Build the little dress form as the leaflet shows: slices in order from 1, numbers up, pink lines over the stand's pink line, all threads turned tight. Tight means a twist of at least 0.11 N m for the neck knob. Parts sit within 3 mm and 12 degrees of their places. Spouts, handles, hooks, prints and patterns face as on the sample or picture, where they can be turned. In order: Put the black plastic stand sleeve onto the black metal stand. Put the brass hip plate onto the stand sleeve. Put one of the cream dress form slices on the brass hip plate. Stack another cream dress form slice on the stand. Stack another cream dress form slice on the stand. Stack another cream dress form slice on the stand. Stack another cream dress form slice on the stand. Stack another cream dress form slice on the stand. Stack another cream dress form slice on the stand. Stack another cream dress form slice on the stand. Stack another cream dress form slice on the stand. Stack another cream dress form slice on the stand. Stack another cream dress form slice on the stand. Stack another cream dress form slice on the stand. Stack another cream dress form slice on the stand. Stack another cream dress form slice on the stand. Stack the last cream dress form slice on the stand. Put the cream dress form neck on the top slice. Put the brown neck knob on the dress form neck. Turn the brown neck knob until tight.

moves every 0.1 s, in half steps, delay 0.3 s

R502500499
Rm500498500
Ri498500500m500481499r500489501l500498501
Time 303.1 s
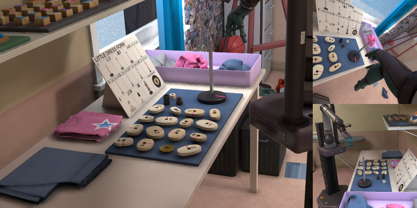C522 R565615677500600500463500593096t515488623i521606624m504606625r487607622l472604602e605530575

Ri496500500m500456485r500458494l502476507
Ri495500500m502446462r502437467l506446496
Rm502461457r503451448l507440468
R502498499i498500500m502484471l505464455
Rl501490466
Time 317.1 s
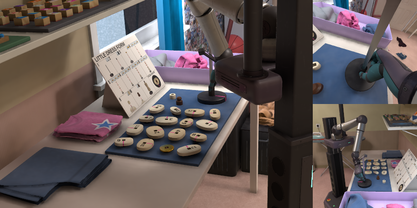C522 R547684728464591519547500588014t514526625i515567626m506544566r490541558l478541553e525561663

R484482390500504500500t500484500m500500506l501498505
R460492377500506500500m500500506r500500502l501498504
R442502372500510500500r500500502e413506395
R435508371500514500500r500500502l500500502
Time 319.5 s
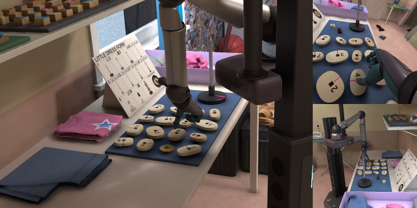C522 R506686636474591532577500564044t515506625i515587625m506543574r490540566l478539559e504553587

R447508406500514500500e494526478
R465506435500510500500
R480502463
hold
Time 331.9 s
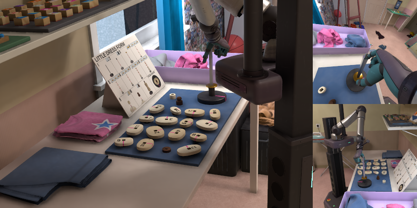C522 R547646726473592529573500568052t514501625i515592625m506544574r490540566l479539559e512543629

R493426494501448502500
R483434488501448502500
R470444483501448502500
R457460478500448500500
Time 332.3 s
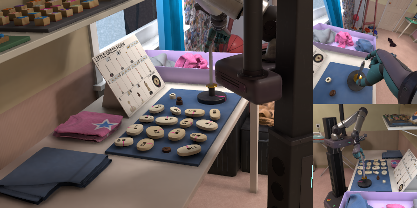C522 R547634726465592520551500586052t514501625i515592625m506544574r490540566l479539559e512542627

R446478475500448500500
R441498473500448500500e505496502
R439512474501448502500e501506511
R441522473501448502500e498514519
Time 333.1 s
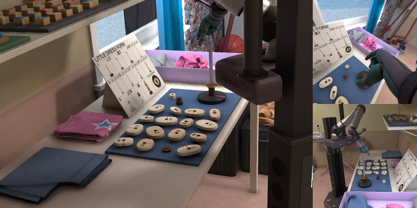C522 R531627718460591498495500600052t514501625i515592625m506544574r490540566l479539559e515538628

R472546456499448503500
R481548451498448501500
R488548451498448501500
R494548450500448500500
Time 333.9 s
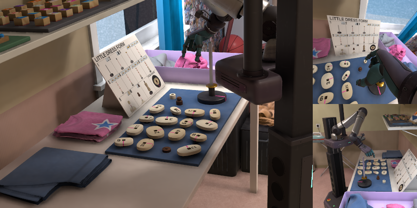C522 R522642704468592476441500581052t514501625i515592625m506544574r490540566l479539559e514546639

R506548446498448501500e497544530
R508548447498448501500e496544529
R510548447498448501500e494546525
R510548447500448500500e491546519
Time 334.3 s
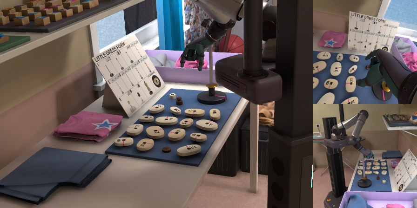C522 R522650695475592468421500562052t514501625i515592625m506544574r490540566l479539559e513553644

R510548447500448500500e489546514
R509548445500448500500e490546511
R509548445500448500500e487546506
R509548445500448500500e485546501
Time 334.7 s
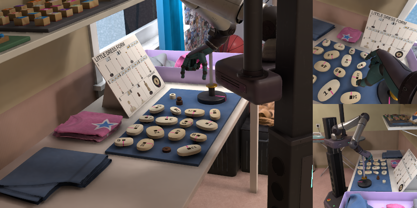C522 R524658686486591462407500536052t514501625i515592625m506544574r490540566l479539559e512560647

R509548445498448501500e483548497
R509548445498448501500e480546490
R511546444500450500500e481546487
R511546444501450502500e477544480
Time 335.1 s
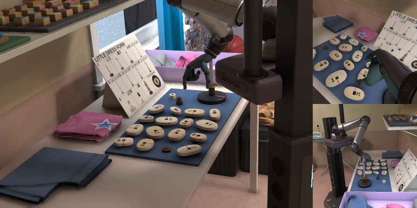C522 R526666678497591460400501508052t514501625i515592625m506544574r490540566l479539559e510567647

R511548444500450500500
R509548445500448500500
R509548443500448500500
R509548443500448500500e477542465
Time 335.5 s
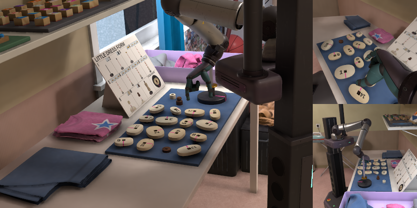C522 R527673669508591460402500480052t514501625i515592625m506544574r490540566l479539559e506574644

R510548442500448500500e476546458
R510544447500452500500e475542456
R510536456500460500500e481534460
R507524468500470500500
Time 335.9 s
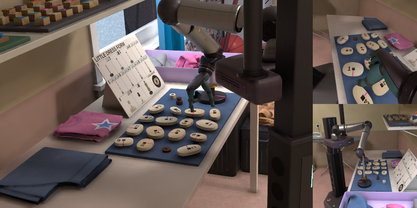C522 R529681660519591464412500453052t514501625i515592625m506544574r490540566l479539559e503581639

R506516480
hold
hold
hold
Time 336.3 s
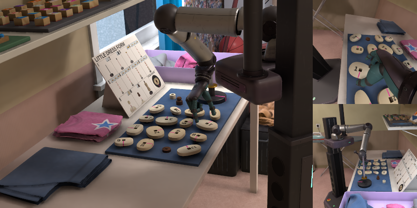C522 R531687654527591469424500435052t514501625i515592625m506544574r490540566l479539559e500585634

hold
R504510498
R504522498
R504530498
R504530498
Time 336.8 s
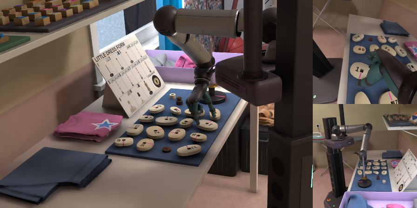C522 R531688653527591470425500434052t514501625i515592625m506544574r490540566l479539559e500586633

R502522499
hold
hold
hold
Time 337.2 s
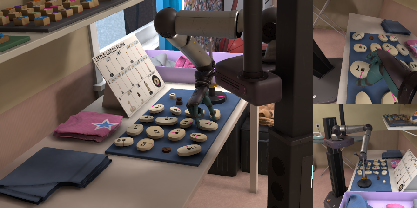C522 R531692653527591470425500434052t514501625i515592625m506544574r490540566l479539559e501589635

hold
R504502498t501504500i500495500
R504504498
Ri500495500
R502502499t500504500i500495500
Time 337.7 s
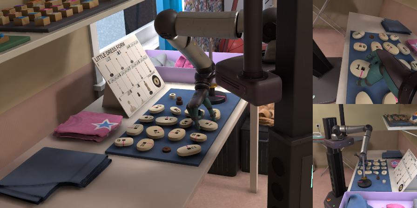C522 R531693653527591470425500434051t515502625i515591625m506544574r490540566l479539559e501589635

Ri500495500
Rt500504500i500495500
Rt500503500i500495500
Rt500503500i500501500
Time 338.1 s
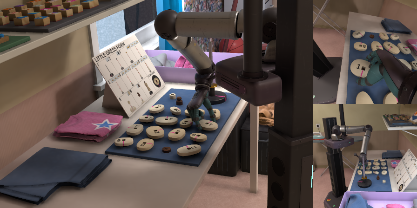C522 R531694653527591470425500434042t515507625i515584625m506544574r490540566l479539559e501589635

Rt500501500i500498500
Rt500505500i500493500m500500498r500501498l500500499
Rm500500497r500500497l500500497
Rt500505500i500492500m500500497r500500497
R503486501500502500500m500500497r500500497l501500497e497498495
R504462503500504500500m500500497r500500497
R508430512500514500500t500506500m500500497r500500497l500501498
R513400527500526500500m500500497l500501498e511432515
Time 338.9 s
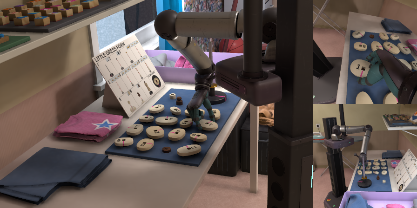C522 R531694653527591470425500434039t515509625i515582626m506544571r490540563l479539557e501589635

R522384547500538500500e520424528
R528382564500544500500m500500498r500501499l500501499e540408552
R535386579498546501500e554404567
R537394589498546501500e566408575
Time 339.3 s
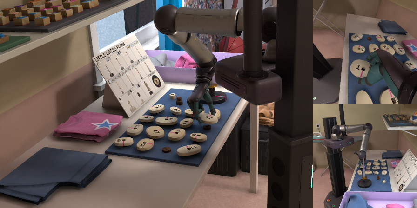C522 R532683655525591468420501440039t515508625i514581626m506544567r490540560l479540554e502580636

R541398596500546500500r500501499e576406572
R542400598500546500500
R542400598500546500500
R542402598500546500500e579424547
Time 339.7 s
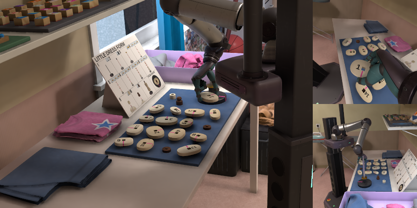C522 R536665668515591462407500463039t515508625i514581626m506544566r490541559l478541553e511565648

R542402598500546500500e578428539
R542402599500546500500e573438532
R542402599500546500500e572442526
R542404598500546500500e574442521
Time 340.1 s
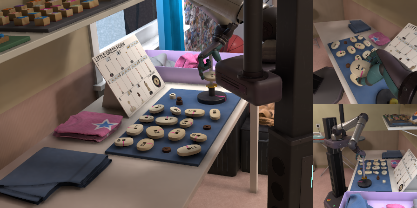C522 R541650684505591459401500487039t515508625i514581626m506544566r490542559l478541553e523553656

R539406601501546502500e568450519
R536412605501546502500e558466519
R522426611502546499500e543486522
R505448619502546499500e532504525
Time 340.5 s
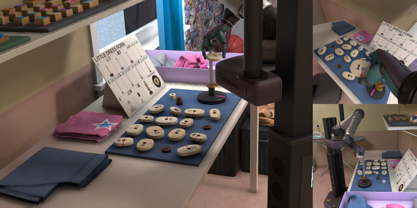C522 R547634700495591459401500513039t515508625i514581626m506544566r490542559l478541553e534544660

R490476611500542500500e520520528
R484500592501532502500
R484510565501522502500
R489510534
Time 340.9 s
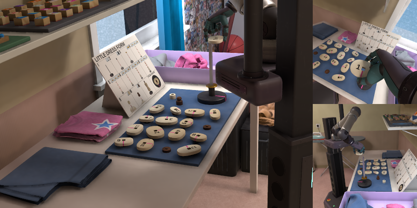C522 R549623718485591462407501537039t515508625i514581626m506544566r490542559l478541553e540543664

hold
hold
hold
hold
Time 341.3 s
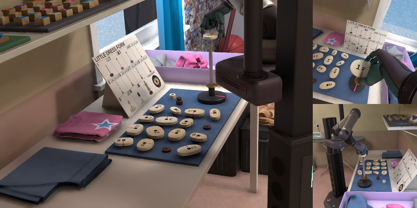C522 R546624729480591464412500548039t515508625i514581626m506544566r490542559l478541553e542545667

hold
R497500499
R495504498500498500500
R495514498
R497526499
R500536500
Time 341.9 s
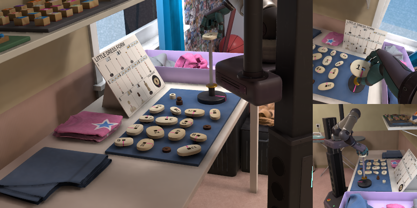C522 R546624729480591464413500549039t515508625i514581626m506544566r490542559l478541553e541546667

R502546499e496528515
R501568497e494540520
R501592497e495554527
R501616497e498566534
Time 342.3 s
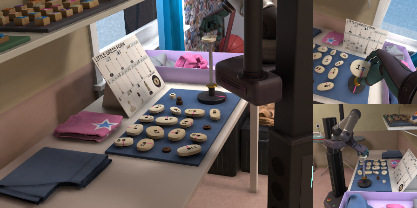C522 R545629729480591464412500548039t515508625i514581626m506544566r490542559l478541553e541548668

R504630498e499576536
R504638498e504582538
R504642498e505588535
R501640497e509590533
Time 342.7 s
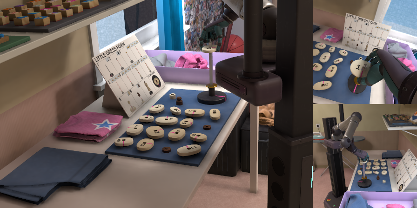C522 R545643729480591464412500548039t515508625i514581626m506544566r490542559l478541553e540557673

R501632497e512588530
R501608497
R501576497
R502542499
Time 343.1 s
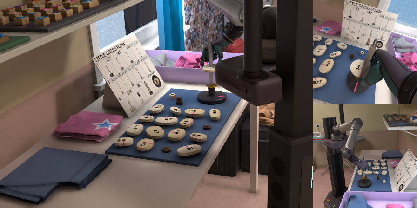C522 R545666729480591464412500548039t515508625i514581626m506544566r490542559l478541553e542572679

hold
hold
hold
hold
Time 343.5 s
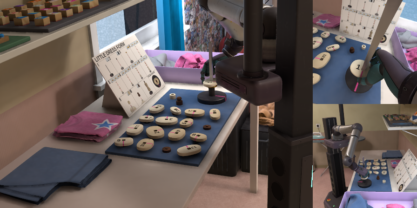C522 R545678729480591464412500548039t515508625i514581626m506544566r490542559l478541553e543578681

Rt500503500i501497500
R502494499t499500500i500500501
R508478507t500498500i500502500
R520458515t500496500i500504500
R552448513t501491500i500511499m500500502r500500502l500500501e522478505
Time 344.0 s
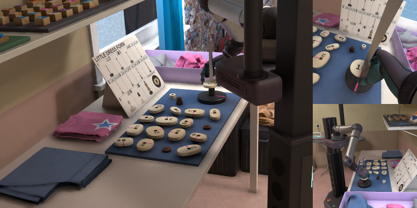C522 R545679729480591464412500548040t515508625i515582626m506544566r490542559l478541553e543578681

R585452502t500493500m500499505r500500503l501498503e536482512
R613468487t500497500m500500506r500500504l500498503e551492518
R624486473m500500505l500500502e557502522
R610502453500498500500m500500503r500500502l500500502
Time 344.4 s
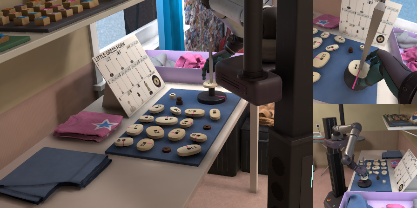C522 R551672731480591464412500548053t515500625i514592626m506544568r490541560l479540554e546575681

R578510437500494500500m500500502r500500502
R523518416500486500500i501500500l500500502
R470520404500480500500r500500502e454494482
R428520399500476500500r500499501e423492468
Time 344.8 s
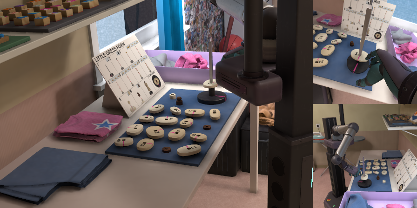C522 R569671726481591464412500547053t515500625i514594625m506543573r490541564l478540557e554575684

R405520401499474498500r500499501e412490459
R393518404499474498500l501499501e409488452
R389518409500474500500e414482448
R387516410500476500500e416486444
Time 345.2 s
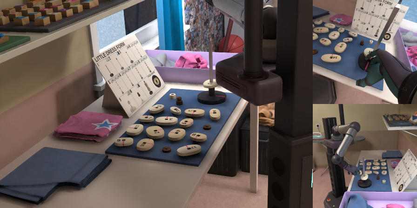C522 R562675710485592463407500537053t515500625i515594625m506544574r490541565l478540559e544573680

R386516412498476501500e416486438
R386516412498474501500e422488437
R386516412498474501500e424486432
R388516411500474500500e430488431
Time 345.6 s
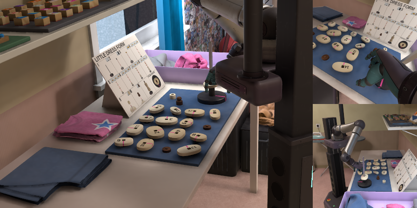C522 R545677696491592461403500524053t515500625i515594625m506544574r490540566l479539560e531570671

R388516411500474500500e433488428
R388516411500476500500e436490424
R386516412500476500500e439492423
R388516411500476500500e443496421
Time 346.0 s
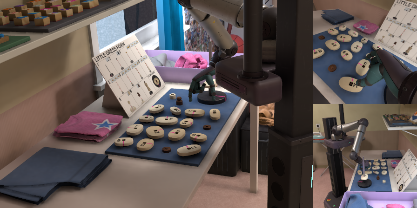C522 R527680681497591459400500509053t515500625i515594625m506544574r490540566l479539560e519568660

R388516411500474500500e451494424
R388516411501474502500e456496426
R388516411501474502500e457502423
R388516411501476502500e460506424
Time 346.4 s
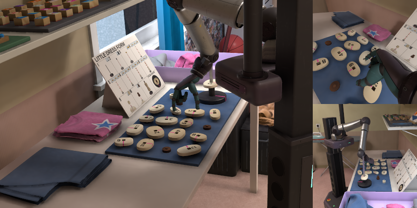C522 R509683667503591459400501495053t515500625i515594625m506544574r490540566l479539560e510567647

R390516412500476500500e465504426
R404514423500480500500e473506438
R425510438500484500500e480506452
R453506462501490502500e487504468
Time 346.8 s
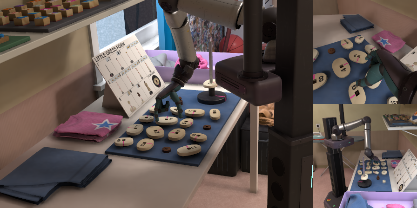C522 R491686653508591460402500481053t515500625i515594625m506544574r490540566l479539560e504567635

R477502480
hold
hold
hold
